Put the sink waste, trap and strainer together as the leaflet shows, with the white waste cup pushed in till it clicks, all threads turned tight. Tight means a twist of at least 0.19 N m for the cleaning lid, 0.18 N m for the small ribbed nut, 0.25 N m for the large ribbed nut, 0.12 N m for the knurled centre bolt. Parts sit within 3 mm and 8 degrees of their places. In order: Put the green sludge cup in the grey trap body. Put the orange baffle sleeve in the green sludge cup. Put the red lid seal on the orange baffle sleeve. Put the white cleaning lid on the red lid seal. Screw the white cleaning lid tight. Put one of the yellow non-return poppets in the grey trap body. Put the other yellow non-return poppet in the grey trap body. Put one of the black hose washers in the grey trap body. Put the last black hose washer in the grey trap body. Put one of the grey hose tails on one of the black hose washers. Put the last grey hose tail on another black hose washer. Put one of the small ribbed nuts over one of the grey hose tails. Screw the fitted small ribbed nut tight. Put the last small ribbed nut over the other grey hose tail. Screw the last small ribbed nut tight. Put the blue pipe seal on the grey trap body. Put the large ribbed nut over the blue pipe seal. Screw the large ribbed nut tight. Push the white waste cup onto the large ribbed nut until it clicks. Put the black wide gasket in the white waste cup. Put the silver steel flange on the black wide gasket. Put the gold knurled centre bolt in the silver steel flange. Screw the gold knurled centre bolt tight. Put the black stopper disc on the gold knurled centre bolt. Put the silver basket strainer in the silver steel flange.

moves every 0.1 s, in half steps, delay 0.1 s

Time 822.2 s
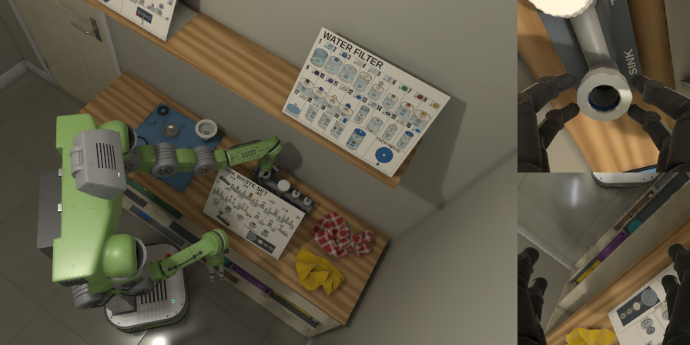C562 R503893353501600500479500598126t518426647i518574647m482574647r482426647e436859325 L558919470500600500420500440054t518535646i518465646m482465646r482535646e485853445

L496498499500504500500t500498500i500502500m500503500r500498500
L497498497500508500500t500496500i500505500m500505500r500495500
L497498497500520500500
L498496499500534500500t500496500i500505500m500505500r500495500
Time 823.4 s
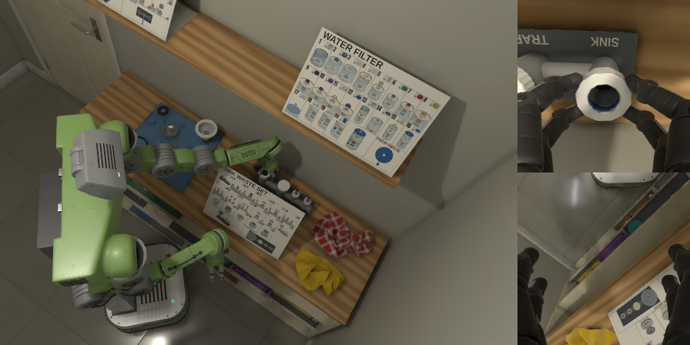C562 R503893353501600500479500598126t518426647i518574647m482574647r482426647e436859325 L558919470500600500422500562041t519528646i518472646m482472646r482528646e485852445

L496496499500606500500
L496498499500608500500
L496498499500608500500
L496498499500608500500
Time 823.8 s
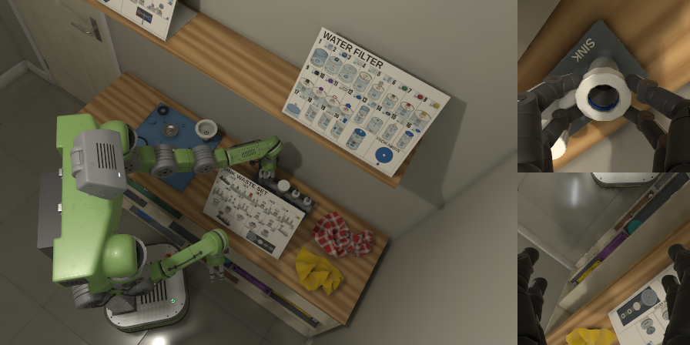C562 R503893353500600500479500598126t518426647i518574647m482574647r482426647e436859325 L558919470500600500489500599041t519528646i518471646m482472646r482528646e485851445

L496498499500608500500
L496498499500608500500
L496498501500606500500
L496496501500606500500
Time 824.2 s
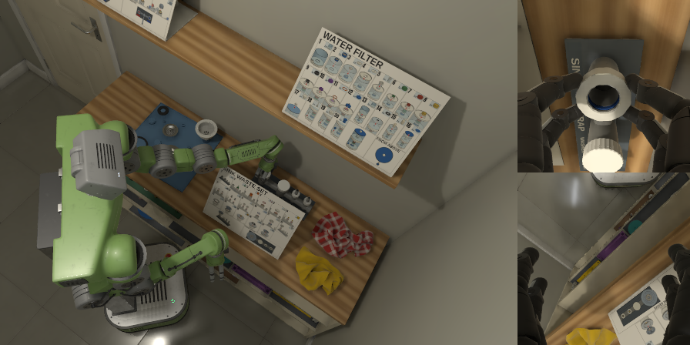C562 R503893353500600500479500598126t518426647i518574647m482574647r482426647e436859325 L558919470500600499563500577041t519528646i518472646m482472646r482528646e485850445

L496496501502608501500
L498498501501608498500
L498498501500608500500
L498496501500608500500
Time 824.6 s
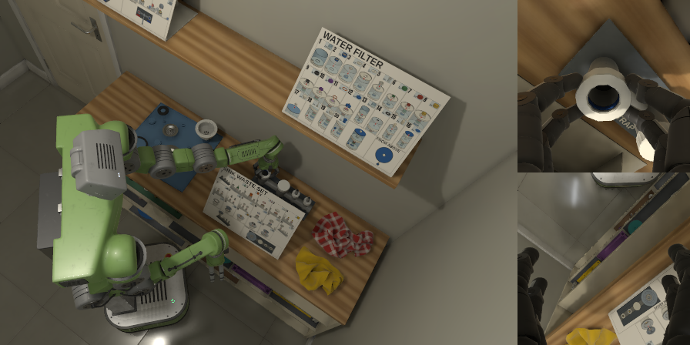C562 R503893353501600500479500598126t518426647i518574647m482574647r482426647e436859325 L558919470500600500600500499040t519528646i518472646m482472646r482528646e485848445

L498498501500608500500
L498498501500606500500
L498496501501606498500
L498496501501608498500
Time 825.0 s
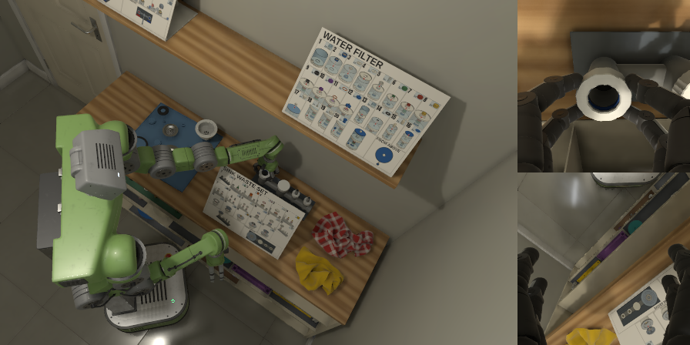C562 R503893353501600500479500598126t518426647i518574647m482574647r482426647e436859325 L558919470500600500576500435040t519528646i518472646m482472646r482528646e485846445

L498496501500608500500
L498498499500608500500
L498496499500608500500
L498496499500600500500
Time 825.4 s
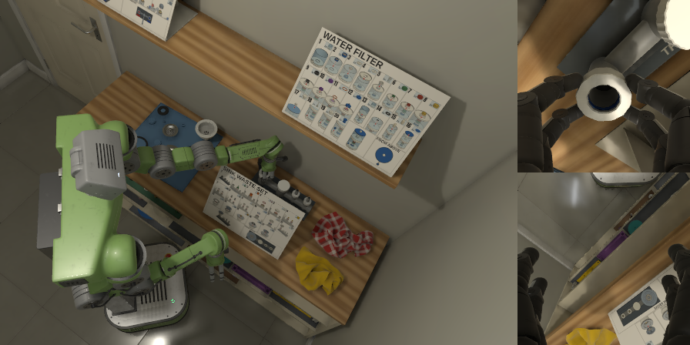C562 R503893353501600500479500598126t518426647i518574647m482574647r482426647e436859325 L558919470500600500507500400040t519528646i518472646m482473646r482528646e486844445

L498496499500564500500
L498496499
hold
hold
